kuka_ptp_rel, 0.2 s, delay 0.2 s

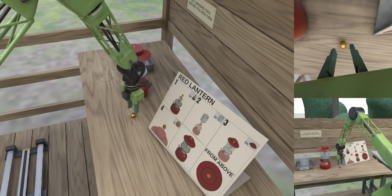R joints 3 48 105 0 27 0, 851 -47 46, 0 0 -100, -6 -100 0, 38. Torso joints 632. Camera 368 -642 800, 52 54 -66, 72 -69 0

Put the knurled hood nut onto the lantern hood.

PTP_REL {A1 0.02, A2 1.53, A3 0.17, A4 0.01, A5 -1.74, A6 -0.02}
GRIP(38.8)
